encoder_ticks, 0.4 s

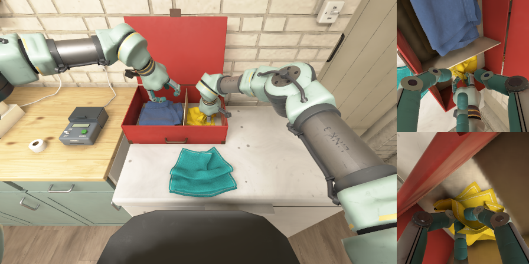R joints 93 1 -128 54 -104 60 111, 700 -53 53, 39 -7 -92, -33 92 -21, 0, tips 0 -8 142, 7 5 144, -8 -1 143. L joints 103 33 -103 91 -113 68 58, 639 114 224, 42 -26 -87, 89 31 34, 40, tips 0 28 147, 24 -14 147, -24 -14 147. Torso joints 418. Base. Head 0 48. Camera 107 2 601, 66 0 -75, 0 -100 0
3101,2058,597,2659,862,2729,3312,0,0,-8,142,7,5,144,-8,-1,143,3215,2419,880,3085,765,2822,2709,40,0,28,147,24,-14,147,-24,-14,147,418,0,0,2048,2048,2595

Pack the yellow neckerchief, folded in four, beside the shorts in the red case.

3104,2060,595,2667,859,2729,3318,0,0,-8,140,1,0,137,-1,-1,137,3215,2419,880,3085,765,2822,2709,40,0,27,147,25,-14,147,-24,-14,147,418,0,0,2048,2048,2595
